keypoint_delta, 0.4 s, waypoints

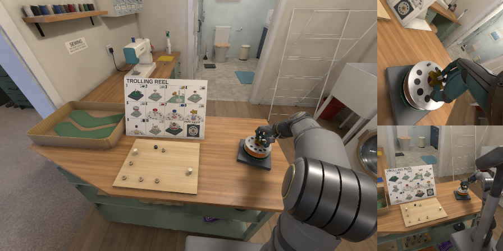R 316 482 457, 0 100 0, -20 0 98, 11, tips 14 22 90, 15 54 91, 5 36 59. Base. Camera 566, 0 64 76, 100 0 0

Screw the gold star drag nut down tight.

R501499498492500511507500490t501508497i501492497m500500496 B501501499
